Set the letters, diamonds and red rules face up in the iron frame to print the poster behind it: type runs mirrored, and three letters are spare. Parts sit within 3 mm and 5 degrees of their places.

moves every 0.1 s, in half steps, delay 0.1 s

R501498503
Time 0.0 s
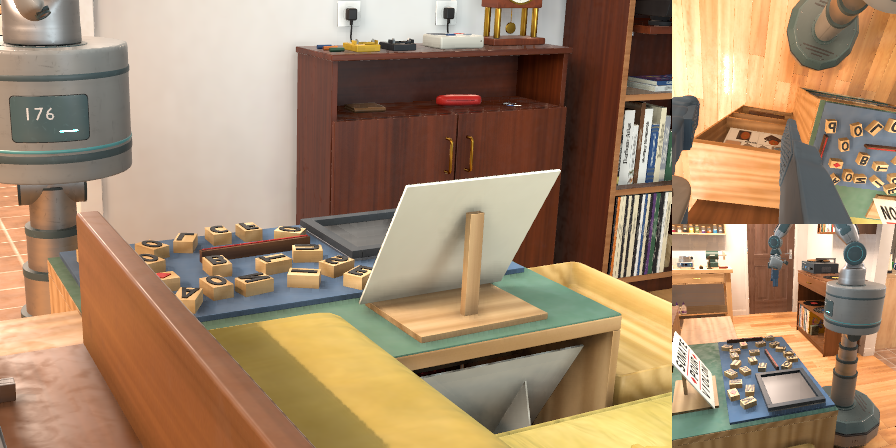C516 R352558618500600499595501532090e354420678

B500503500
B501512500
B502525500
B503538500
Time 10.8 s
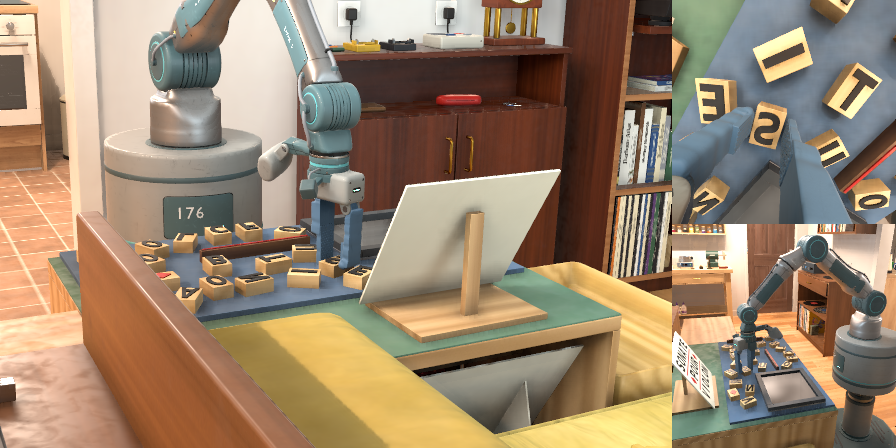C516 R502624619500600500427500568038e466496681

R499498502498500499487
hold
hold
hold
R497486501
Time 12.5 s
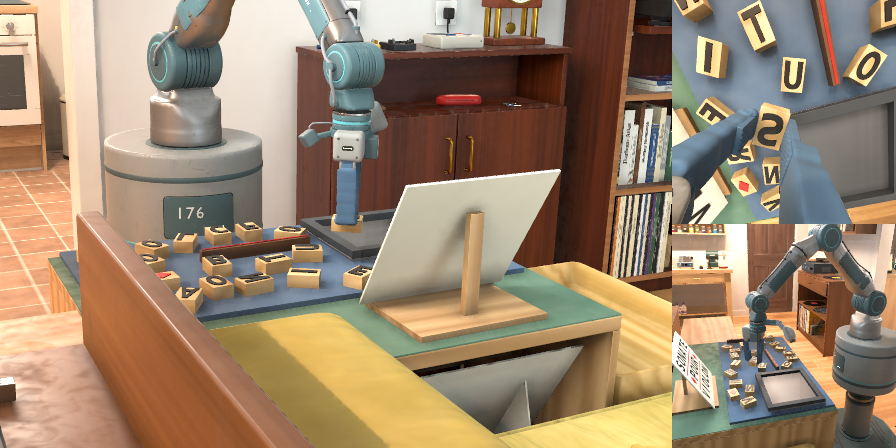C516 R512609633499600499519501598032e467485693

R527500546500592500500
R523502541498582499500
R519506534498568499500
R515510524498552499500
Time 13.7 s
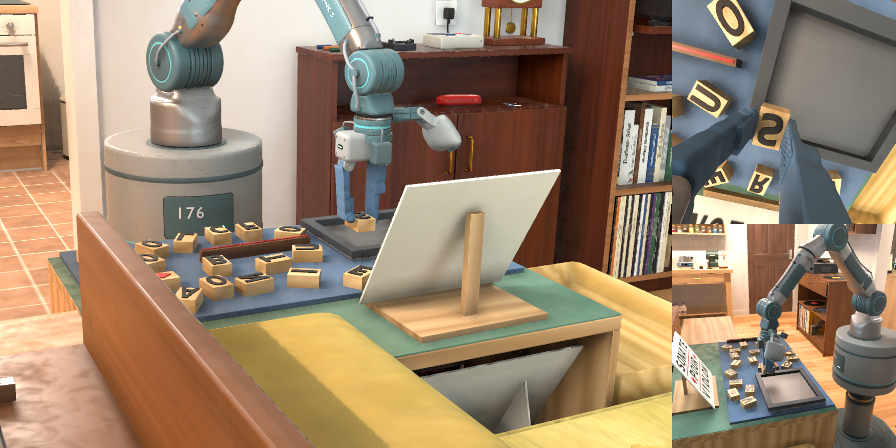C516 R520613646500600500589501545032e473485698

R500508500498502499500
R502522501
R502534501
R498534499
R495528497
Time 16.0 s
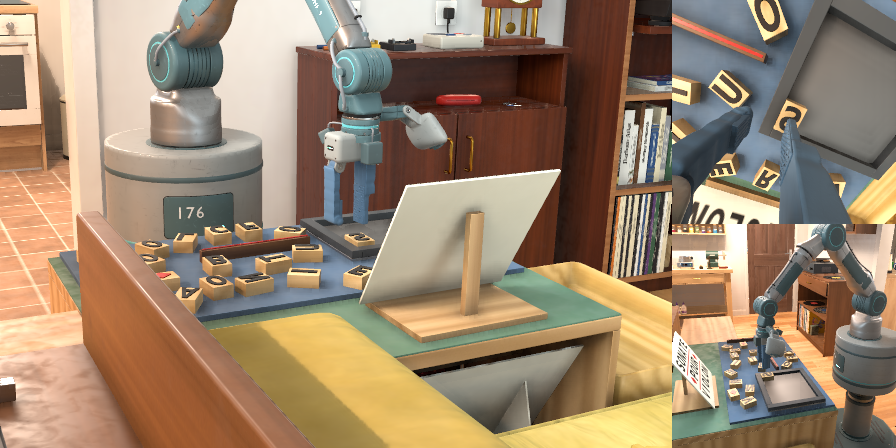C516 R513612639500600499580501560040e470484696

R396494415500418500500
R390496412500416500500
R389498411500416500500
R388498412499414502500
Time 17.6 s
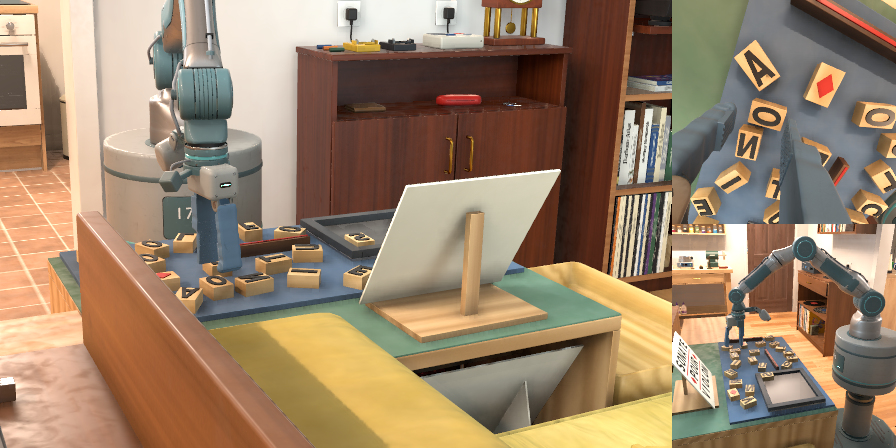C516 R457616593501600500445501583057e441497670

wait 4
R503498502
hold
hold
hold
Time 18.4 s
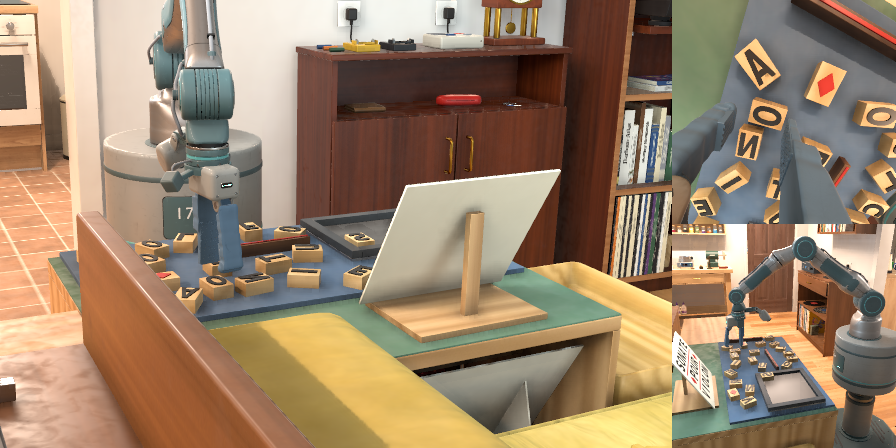C516 R458616593501600500445501583058e441497670

R498510503
R498522506497500501500
R499532504
R502528501
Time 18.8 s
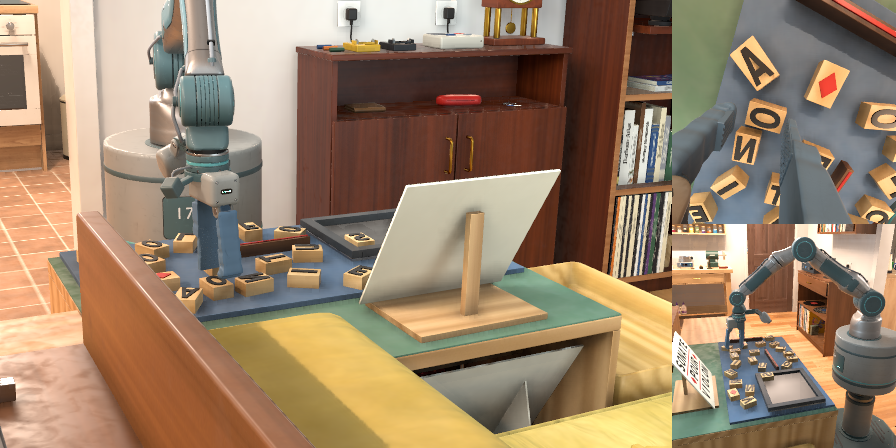C516 R457619594500600499445501583057e441498670

R501522498
R500514500
hold
R501500503
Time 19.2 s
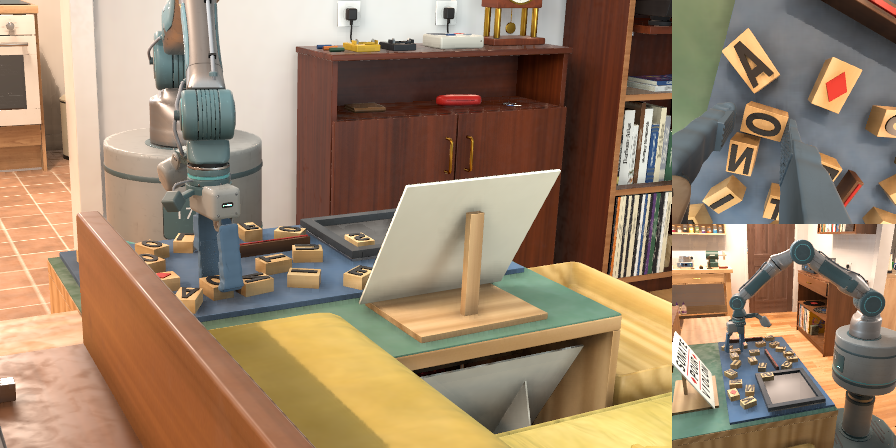C516 R457624593500600499445501583058e442501668

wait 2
R499498502500502500483
hold
R499496502500500500500
R502496501
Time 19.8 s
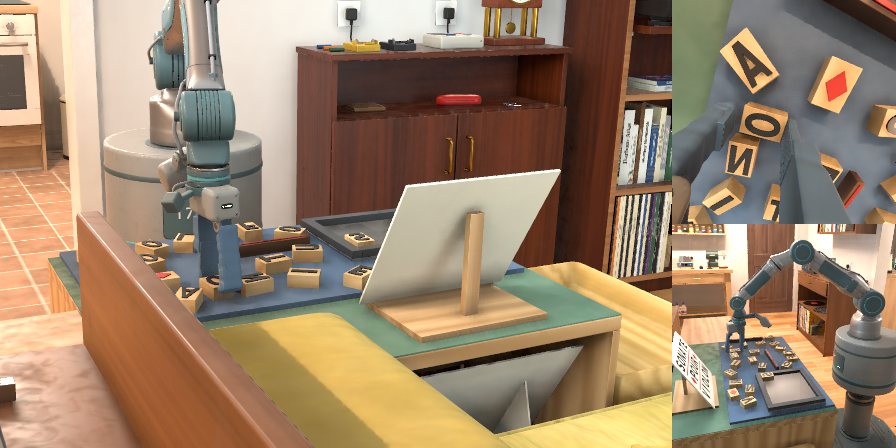C516 R457624593500600499446501584055e442501668

hold
hold
R499484502
R499462502
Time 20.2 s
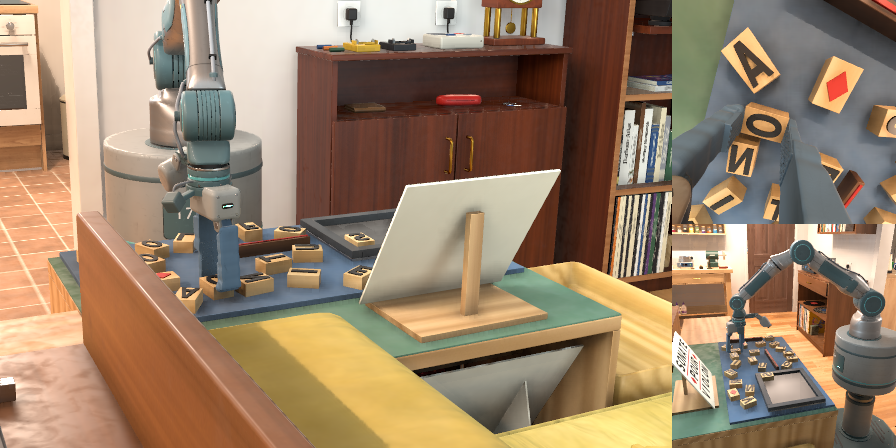C516 R458624593500600499445501584049e442501668

R505438508
R515428517
R534436532500502500500
R554454552502504501500
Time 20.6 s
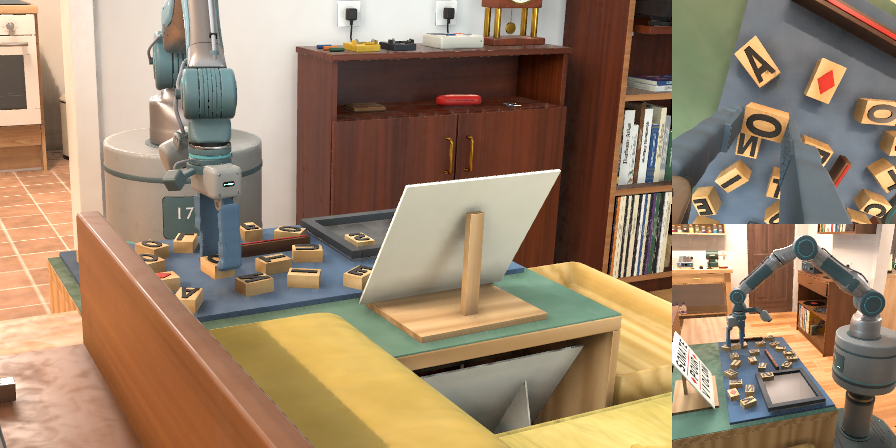C516 R459614595501600498445502584049e442495672

R574474573502504501500
R588486584502504501500
R594494590501504498500
R594498590501506498500
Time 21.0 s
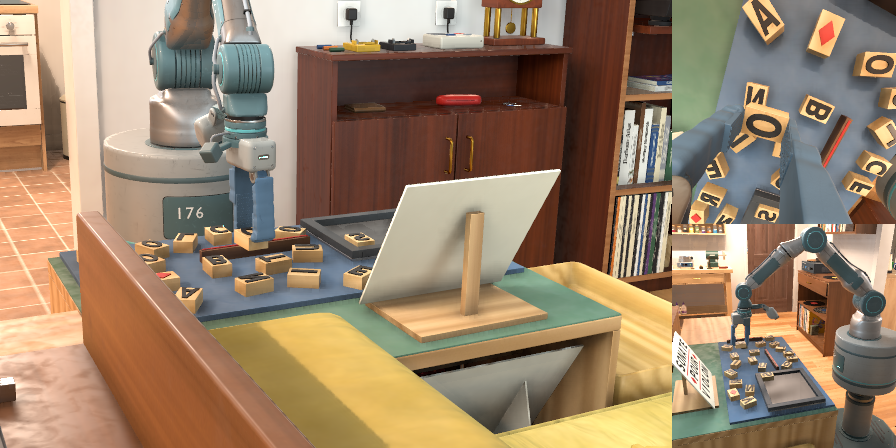C516 R472608607500600499447501585049e448487681

R594498590501506498500
R596496591503506499500
R596496591501504498500
R594498590501504498500
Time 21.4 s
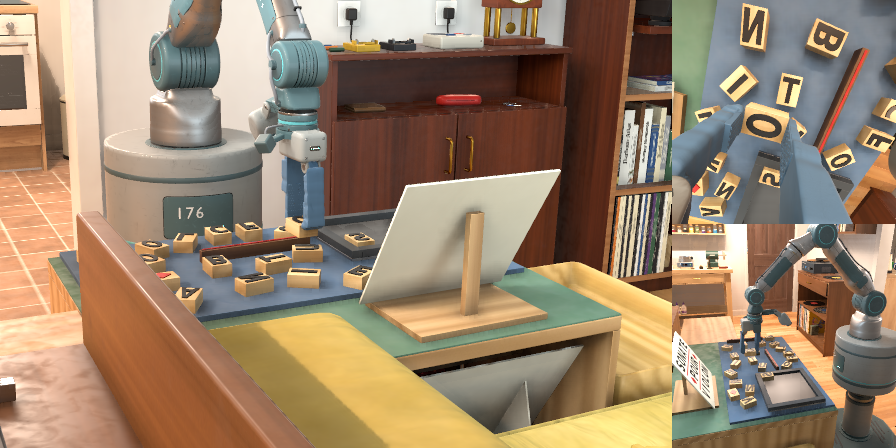C516 R492608625500600499451501587049e457482690

R592500589501504498500
R590500585501504498500
R579504576501504498500
R564510563501504498500
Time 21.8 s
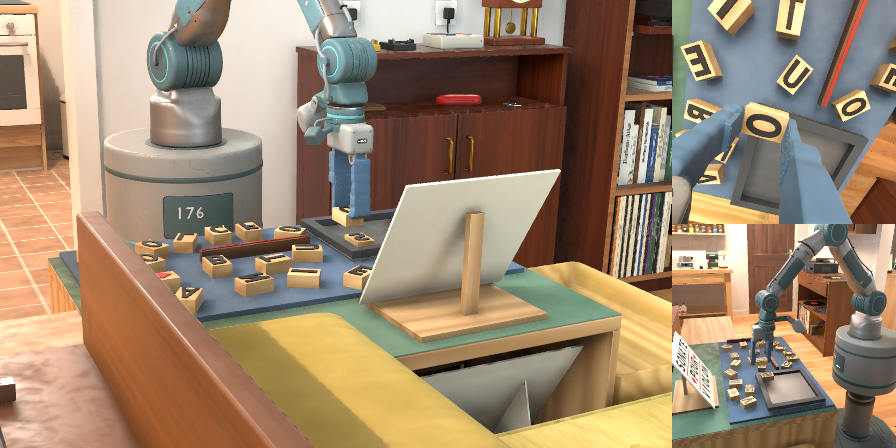C516 R511608643500600498454501589049e466480699

R546516547
R530516531501502498500
R515512517
R506508506
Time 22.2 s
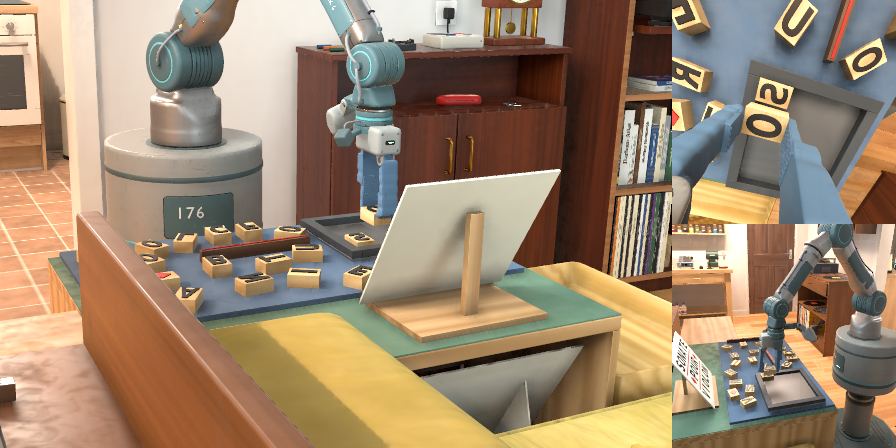C516 R522611653500600499456501590049e473482703

R501504503
hold
hold
R497498501
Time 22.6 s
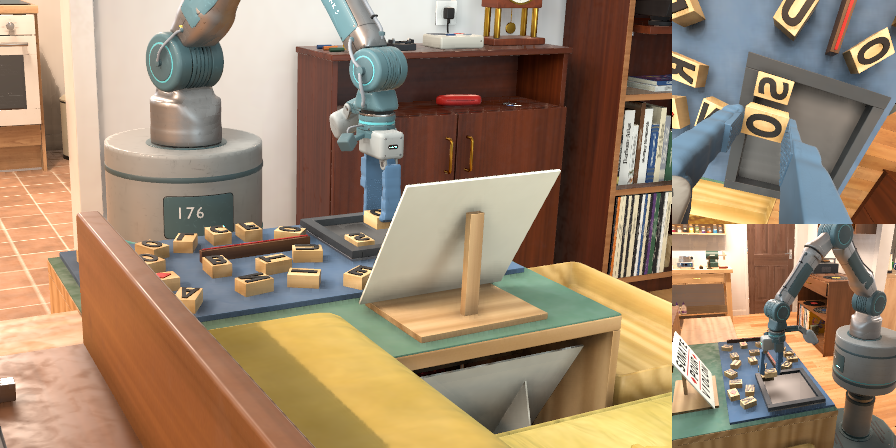C516 R523613654501600499456501590049e474482702

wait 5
R496496499
hold
hold
hold
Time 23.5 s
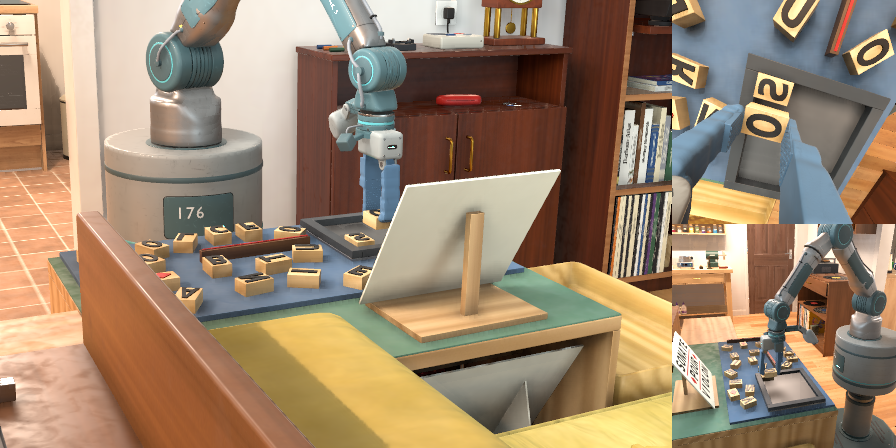C516 R522613654501600499456501590049e473482702

R497508501
R497520501
R497530501
R499532502500500500500
R497528498
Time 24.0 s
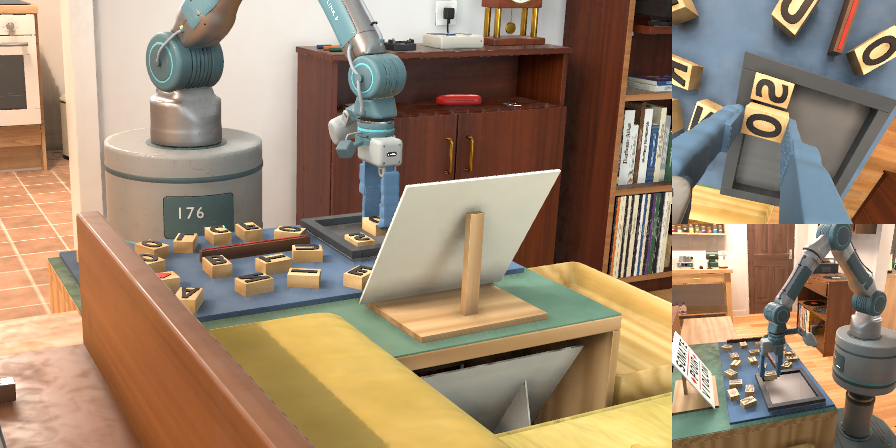C516 R522617653500600499456501590049e475484701

R494522494
R494512494
R497506498500500500510
R496500502500500500507
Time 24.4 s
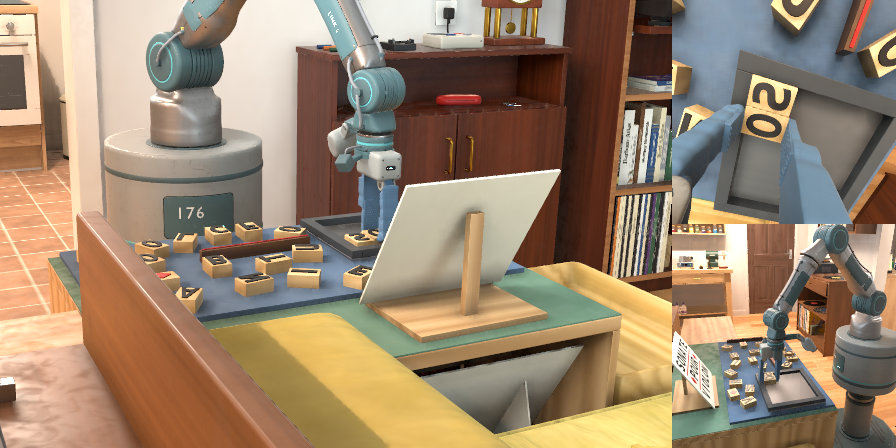C516 R522622653500600499456501590049e476487698

hold
hold
R499496502
hold
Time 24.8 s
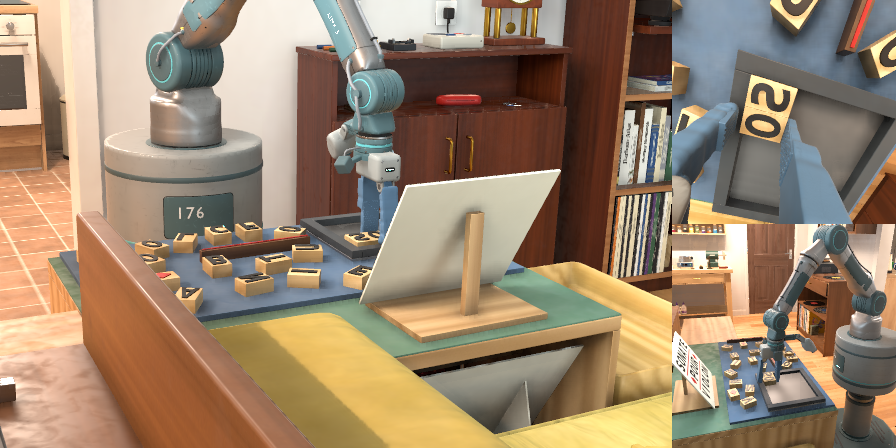C516 R522622653500600499456501590056e477487698

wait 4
R497480501
R496462499500502500500
R489450488500508500500
R480454472500520500500
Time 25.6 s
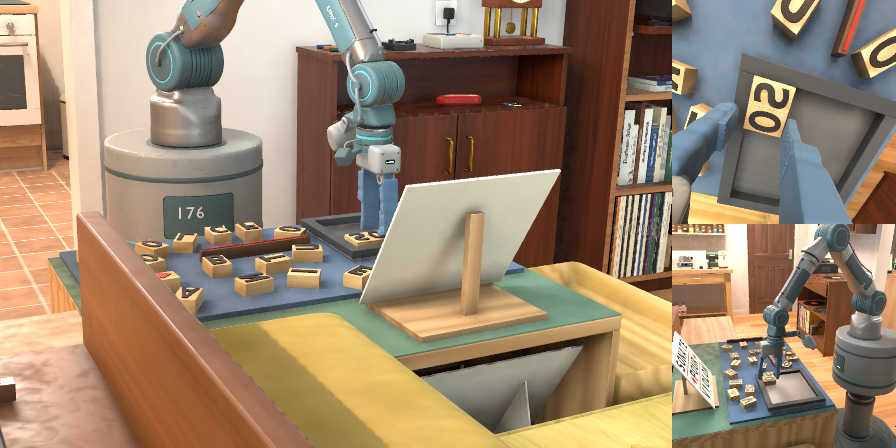C516 R522618653500600499457501590056e475486699

R460464445500540500500
R440476420500558500500
R423488395500572500500
R415496385500580500500
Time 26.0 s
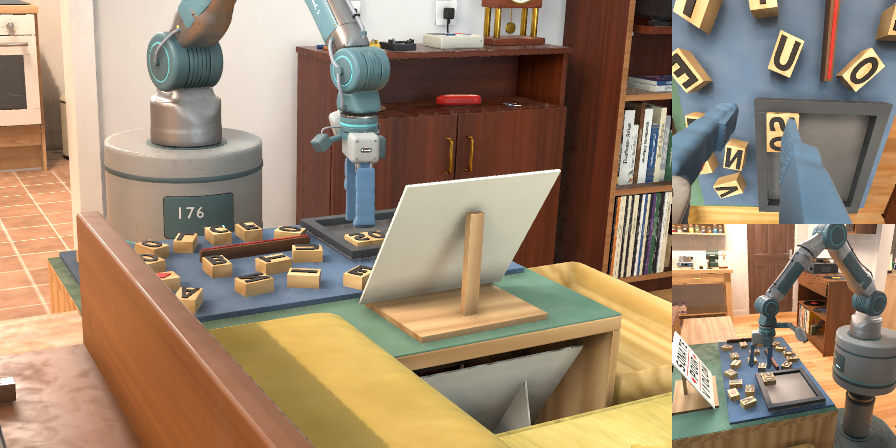C516 R513612640500600500486500599056e469484697

R413498381500584500500
R413498381497584501500
R414500384497582501500
R419502390497578501500
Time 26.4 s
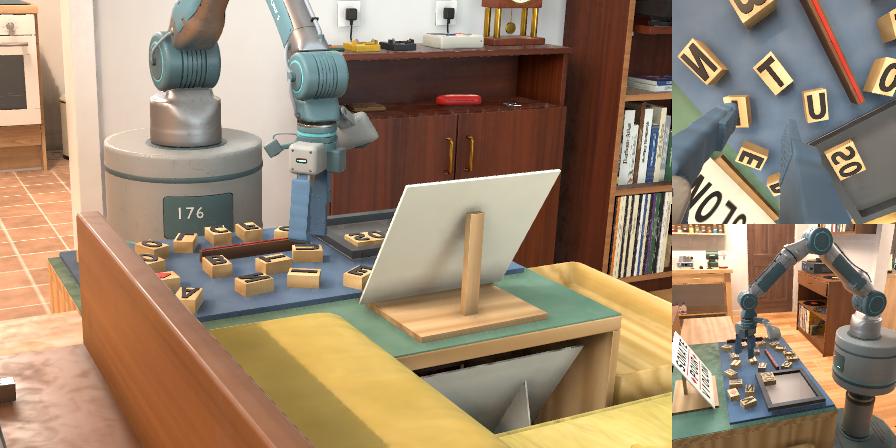C516 R495612616501600500544500590056e461489685

R433508406499566502500
R446514426499552502500
R464518450497534501500
R476516470497520501500
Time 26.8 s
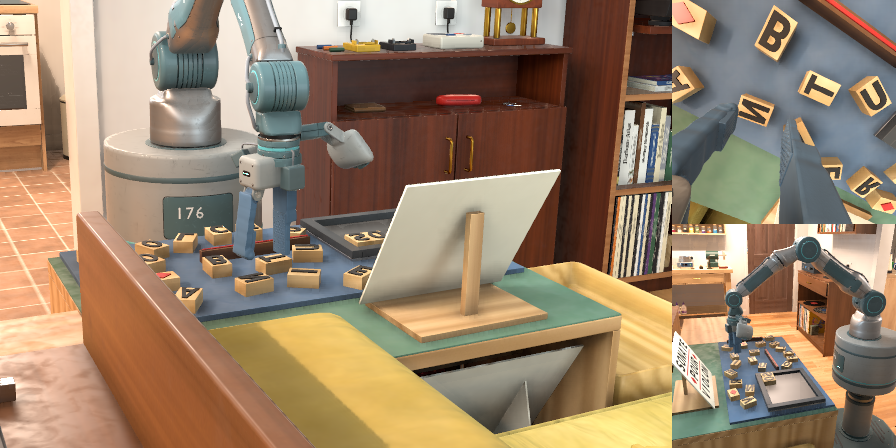C516 R482614598500600500578499563056e454498674

R490510489497510501500
R498506496
hold
R501500503
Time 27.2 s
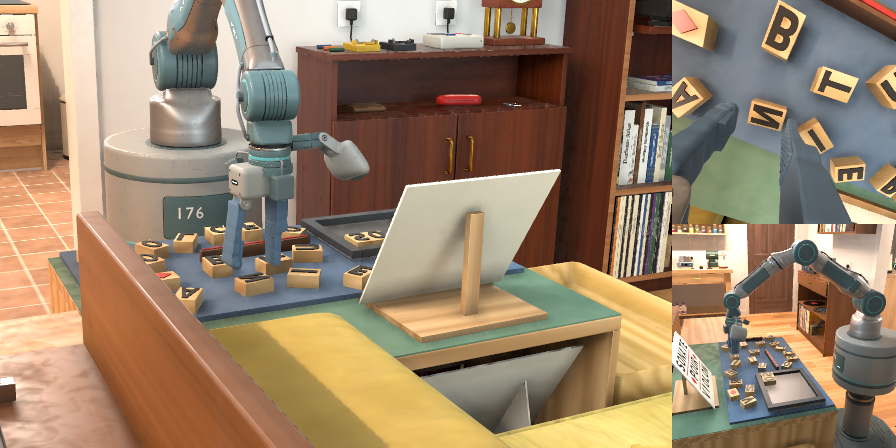C516 R480616595500600499582500557056e453501671

hold
R499498502
hold
hold
hold
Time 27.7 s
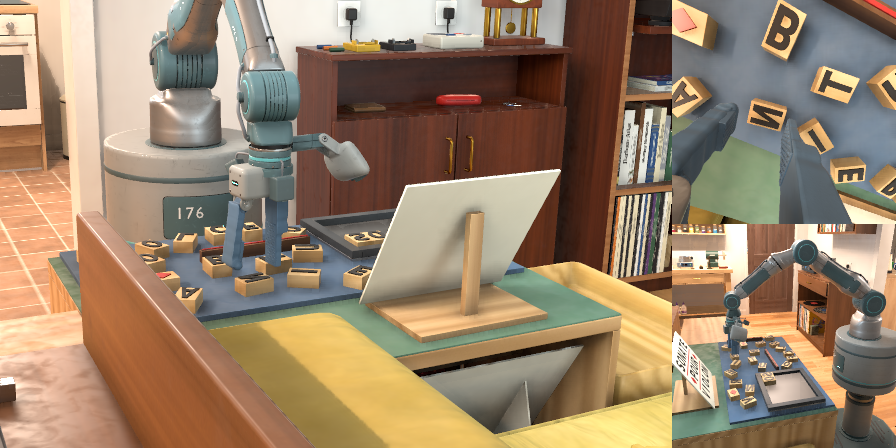C516 R480617595500600499582500557056e453501671

hold
hold
R501498503
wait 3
R501508503
R501520503500498500500
R501530503
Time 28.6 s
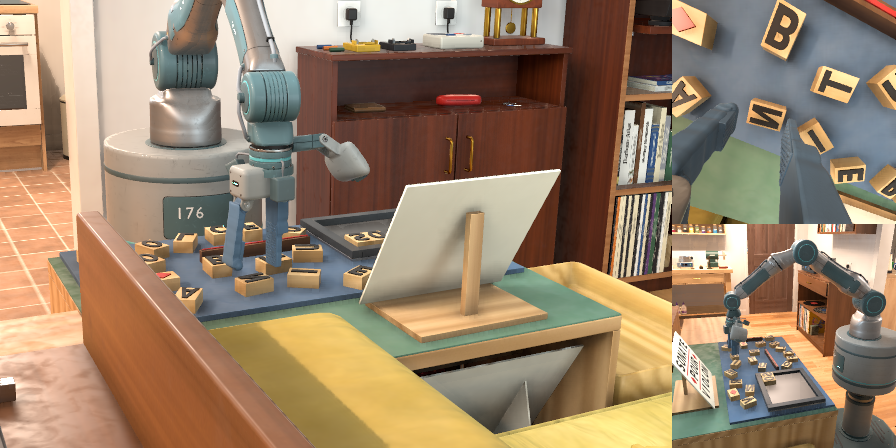C516 R480617595500600499582500557056e453501671

R497528501
R497522501
R497512501
R499506502
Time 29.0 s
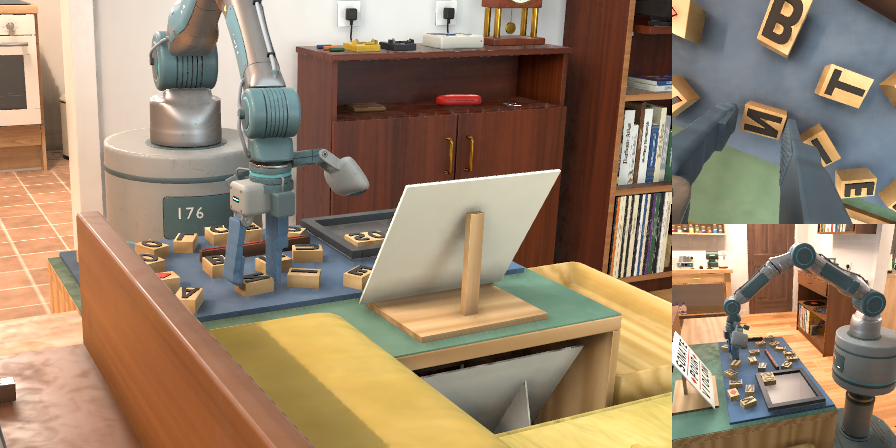C516 R480623595500600499581500558056e454504669

hold
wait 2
R499496502500500500485
hold
hold
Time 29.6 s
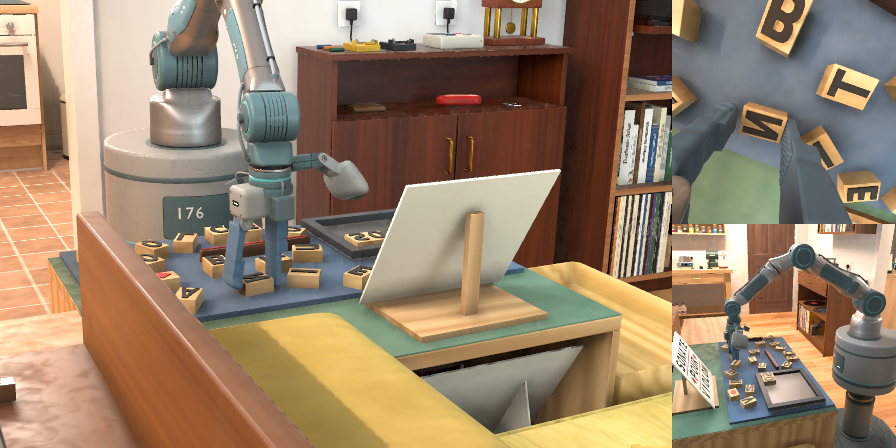C516 R480624595500600499581500558056e454505669

hold
hold
hold
R499494502
R501474503500500500490
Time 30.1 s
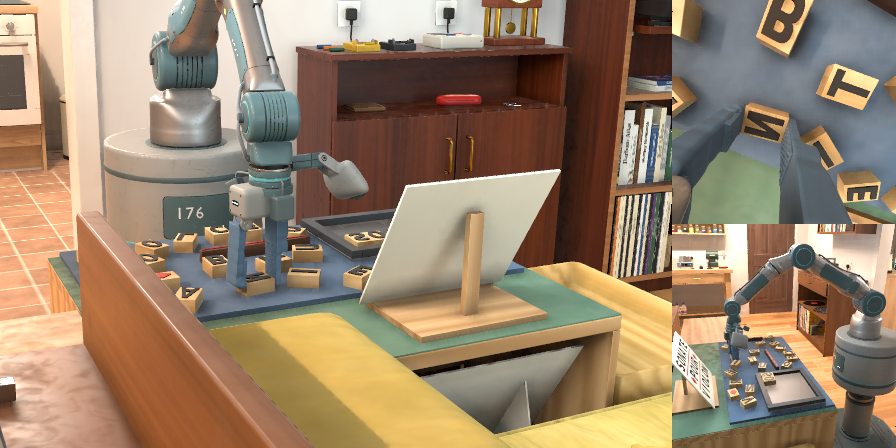C516 R480624595500600499581500558049e454505669

R502450504
R508432513500492500500
R519430526500484500500
R538444551500468500500
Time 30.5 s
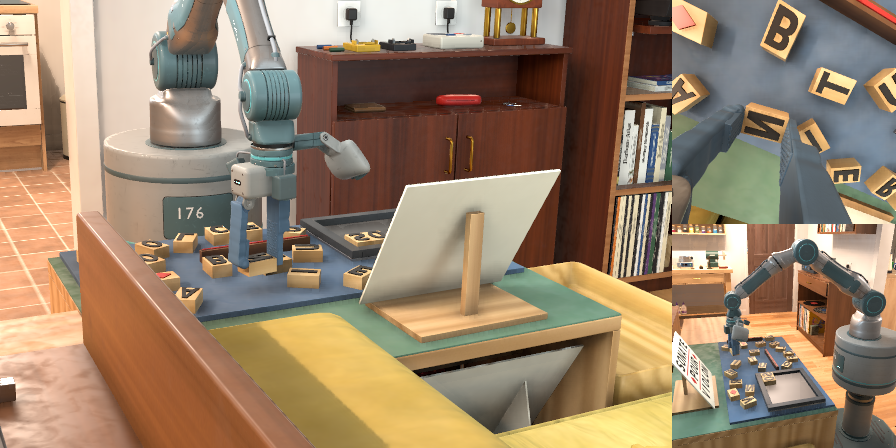C516 R481615596500600499579500561048e453500672

R559464574500454500500
R575482594500440500500
R581492606502434501500
R584496610502430501500
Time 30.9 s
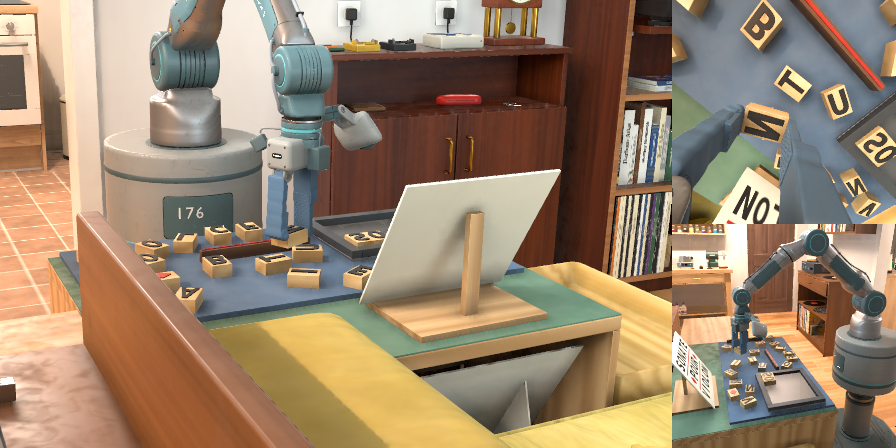C516 R494608612500600498554501584048e457491681

R585498611503430499500
R586496609501430498500
R584498610501432498500
R581498606501434498500
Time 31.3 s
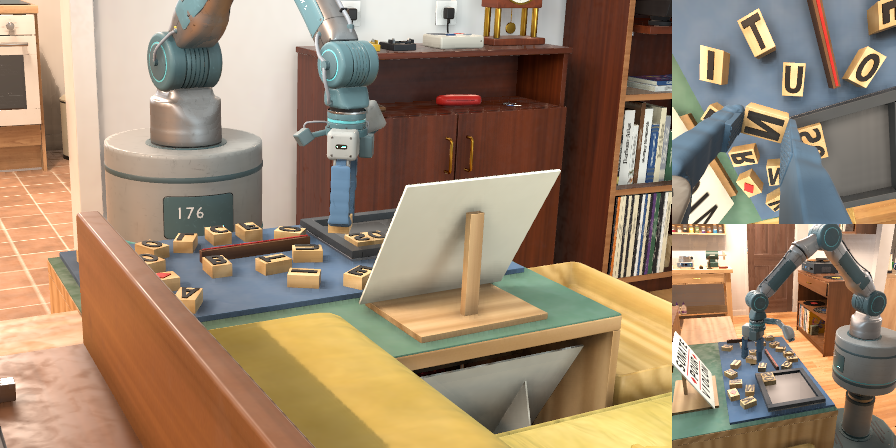C516 R511608634500600498508502600048e466485692

R576502600503436499500
R565508583502446501500
R551514569502458501500
R533516545501472498500
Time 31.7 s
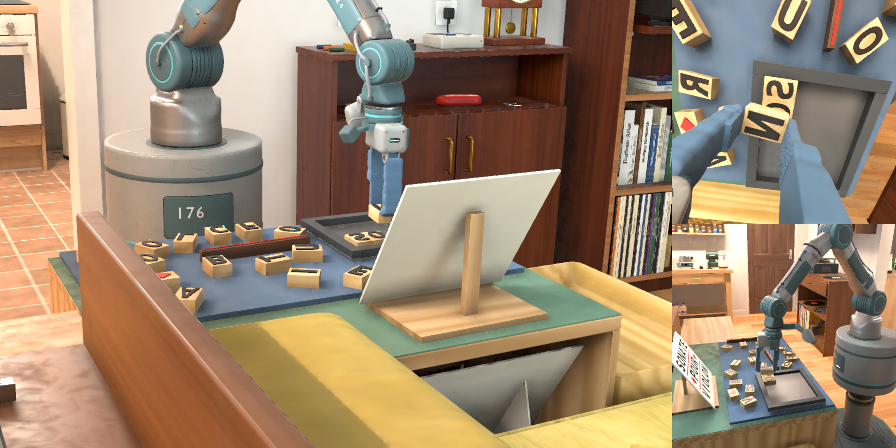C516 R526610652500600499467501594048e474483702

R520514528501482498500
R508510513501492498500
R501506506
hold
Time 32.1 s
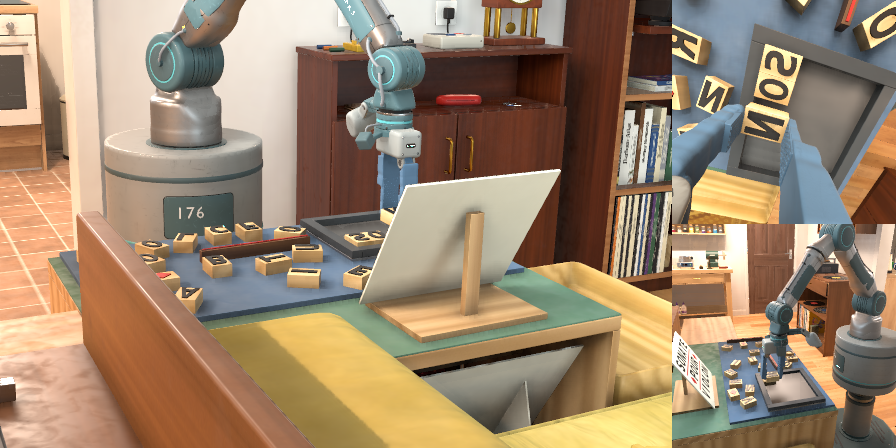C516 R530613657500600499456501590048e478484704

R497500501
hold
hold
hold
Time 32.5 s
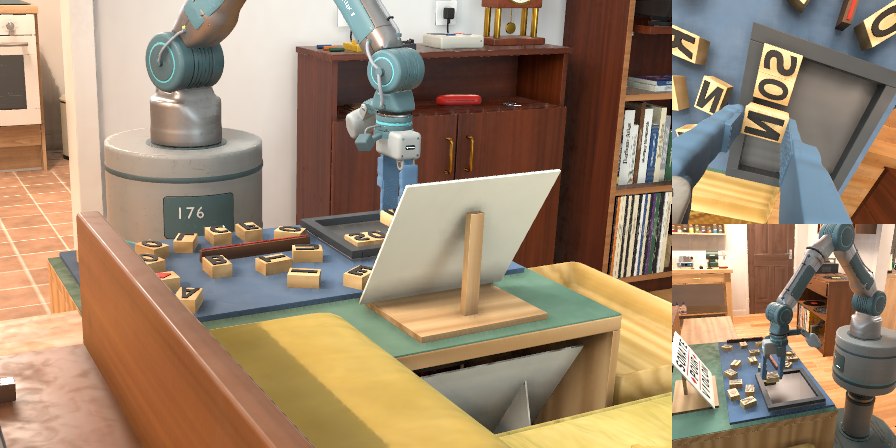C516 R530613657500600499456501590048e478484704

hold
hold
R497496501
hold
R496496499
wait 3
R498508503
R498518503
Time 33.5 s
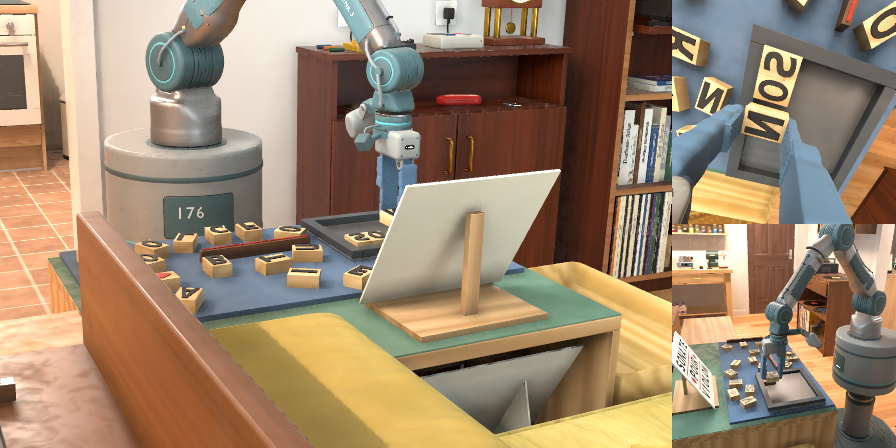C516 R530613657500600499456501590048e478484704

R499530502
R498532499
R497528498
R494522494
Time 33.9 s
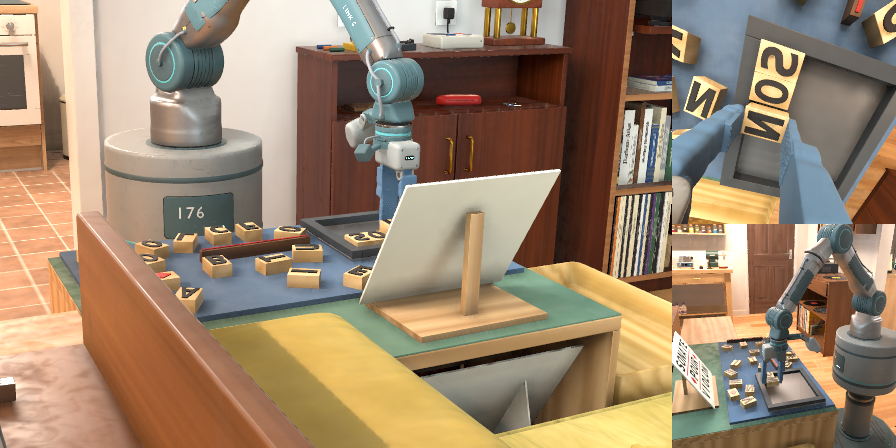C516 R530619657500600500456500590048e480487702

R496510495
R497504498498498499510
R498498503498500499507
R498498503500500500500
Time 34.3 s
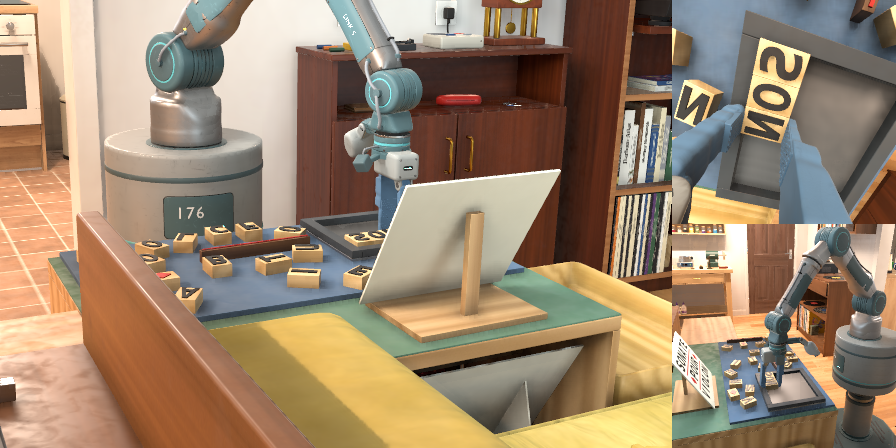C516 R530622656500600499456501590048e481489700

hold
R497498501
hold
hold
hold
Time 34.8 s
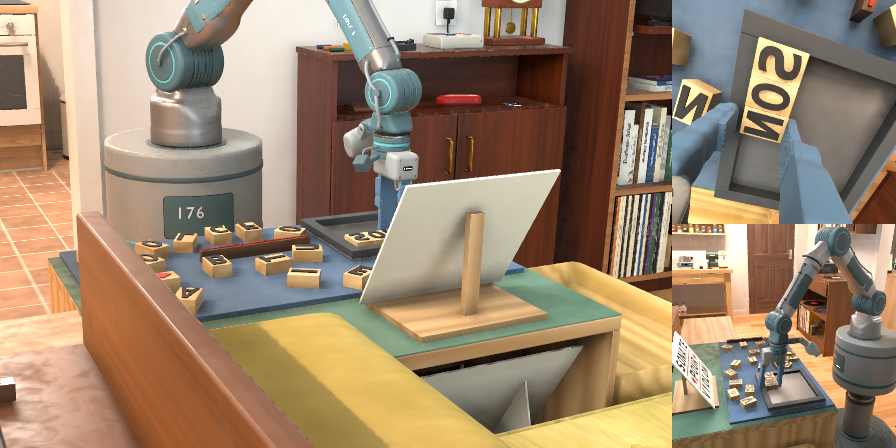C516 R530623657500600499456501590056e481489700

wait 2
R499478502
R497460501
R488448492500502500500
R474452478500504500500
R453464455500510500500
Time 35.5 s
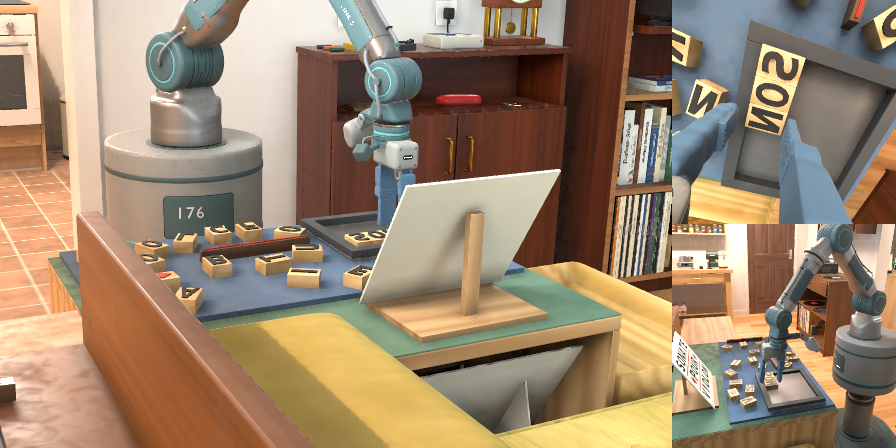C516 R529617656500600499456501590056e478486702

R433476435500514500500
R414488415500518500500
R404492406500518500500
R400496404498520499500
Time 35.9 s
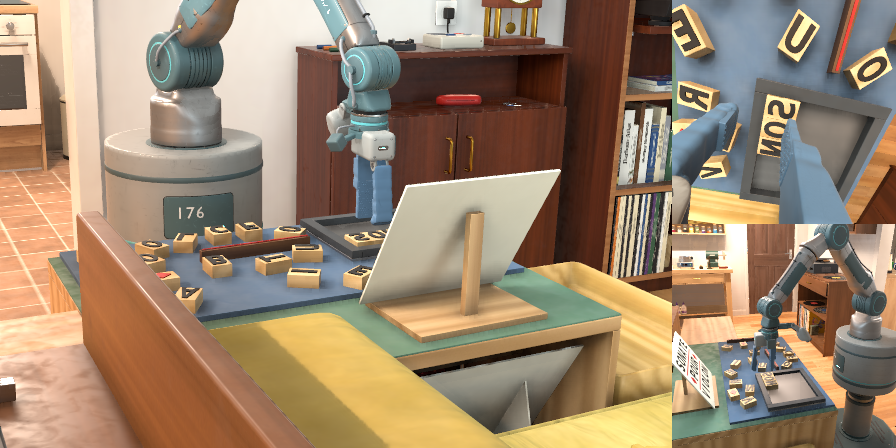C516 R517612644501600500464501593056e470484698

R402498402497520501500
R400498404499520502500
R400498401499520502500
R400498401499520502500
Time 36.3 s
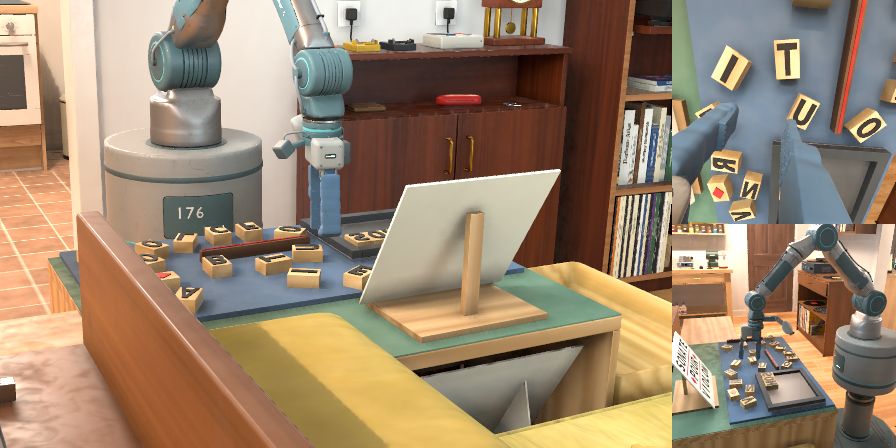C516 R497611624501600500477501597056e460486688

R399500403499520502500
R402498402497520501500
R400498404497520501500
R405500407497520501500
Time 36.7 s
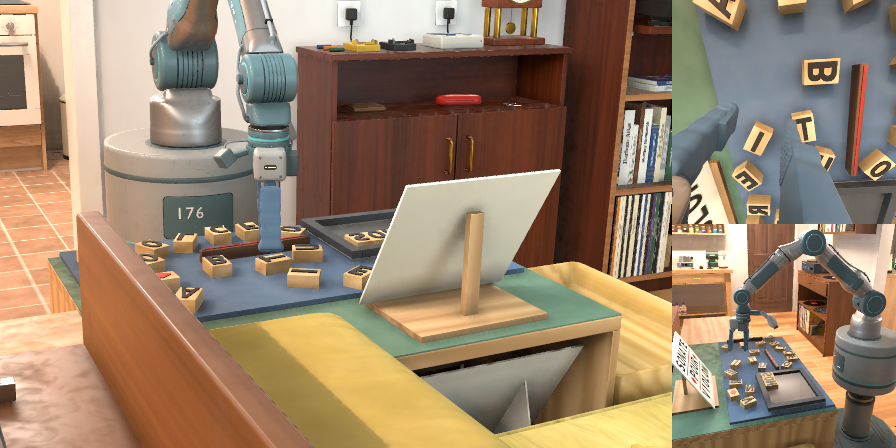C516 R477611604501600500491500600056e450492677

R410504410499518502500
R425510425499516502500
R438514441497512501500
R459516461497508501500
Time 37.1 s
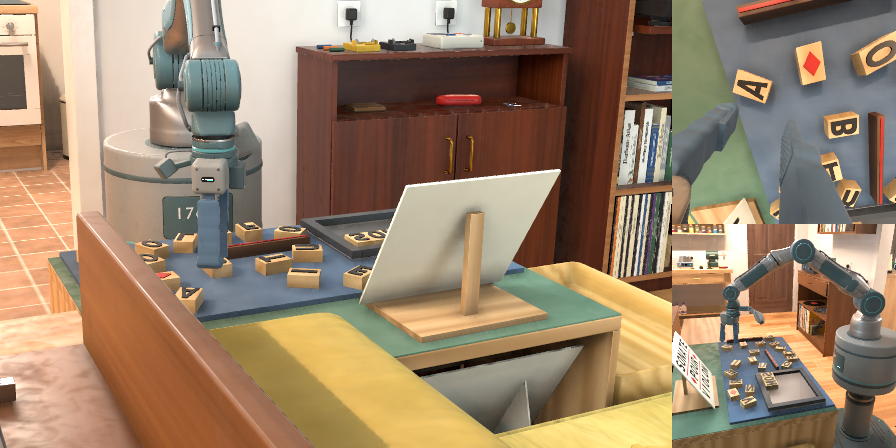C516 R457613585501600500505500600056e440503666

R475514476
R492512490499502502500
R498506499
hold
